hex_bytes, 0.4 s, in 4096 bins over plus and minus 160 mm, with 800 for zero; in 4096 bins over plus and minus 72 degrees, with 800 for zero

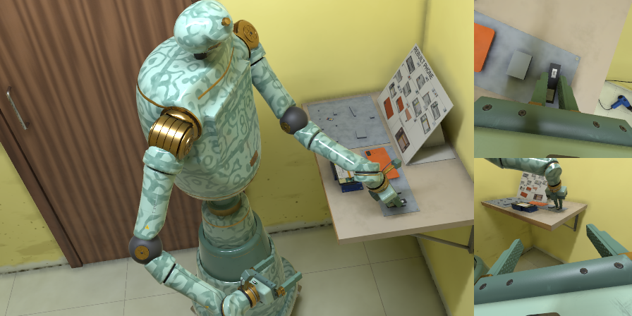R -49 1374 992, 76 7 65, 64 -24 -73, 110. L 338 1437 1271, 51 85 14, 26 0 -97, 18. Base. Camera 2285, -9 68 73, 99 14 0

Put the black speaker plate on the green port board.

8008008008008008000007D966060B7DE801838D86800800800
